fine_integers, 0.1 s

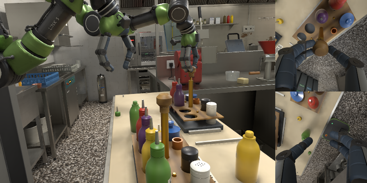R 415 -222 1184, 0 0 -100, -88 -47 0, 38, tips 0 -28 145, 12 27 147, -12 26 146. L 717 -35 1136, 4 -6 -100, 75 66 -1, 27, tips 0 22 145, 12 -21 146, -12 -22 146. Base. Camera 415 -814 1238, 9 97 -23, 99 -11 -5
41538,-22212,118355,-26947,16133,4,3762,0,-2804,14542,1152,2689,14672,-1151,2647,14642,71722,-3510,113633,12675,28019,-592,2689,0,2242,14499,1151,-2113,14602,-1152,-2202,14611,0,0,0

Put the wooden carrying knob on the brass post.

41559,-22176,118342,-26953,16135,3,3759,0,-2797,14546,1151,2674,14675,-1152,2677,14721,71652,-3435,113182,12676,28021,-601,1182,0,833,14050,1152,-912,14239,-1152,-912,14243,7,-2,-1
